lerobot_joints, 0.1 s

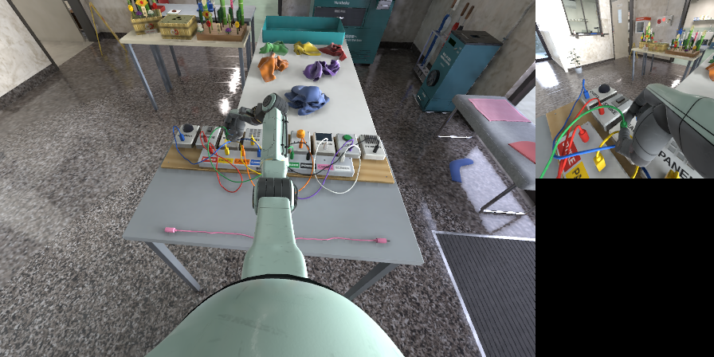R joints -5 53 50 45 -79 -14, 798 250 73, -29 51 -81, 86 52 2, 1, tips 22 41 129, 24 68 132, 8 55 75, -14 52 67. Torso joints 503. Base. Camera 106 8 678, 63 7 -77, 11 -99 0
{"j1.pos": -4.7, "j2.pos": 53.4, "j3.pos": 49.6, "j4.pos": 44.7, "j5.pos": -79.1, "j6.pos": -13.6, "grip.pos": 1, "thumb_x.pos": 22.0, "thumb_y.pos": 40.8, "thumb_z.pos": 129.0, "index_x.pos": 24.3, "index_y.pos": 68.0, "index_z.pos": 131.8, "middle_x.pos": 8.0, "middle_y.pos": 54.6, "middle_z.pos": 75.0, "ring_x.pos": -13.6, "ring_y.pos": 51.8, "ring_z.pos": 67.3, "t1.pos": 502.8, "forward.pos": 0.0, "left.pos": 0.0, "turn_left.pos": 0.0}

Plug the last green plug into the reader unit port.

{"j1.pos": -4.7, "j2.pos": 53.3, "j3.pos": 50.3, "j4.pos": 44.7, "j5.pos": -79.5, "j6.pos": -13.2, "grip.pos": 0, "thumb_x.pos": 22.8, "thumb_y.pos": 49.3, "thumb_z.pos": 125.7, "index_x.pos": 25.9, "index_y.pos": 58.9, "index_z.pos": 126.8, "middle_x.pos": 8.0, "middle_y.pos": 54.7, "middle_z.pos": 74.9, "ring_x.pos": -13.6, "ring_y.pos": 51.9, "ring_z.pos": 68.0, "t1.pos": 502.9, "forward.pos": 0.0, "left.pos": 0.0, "turn_left.pos": 0.0}
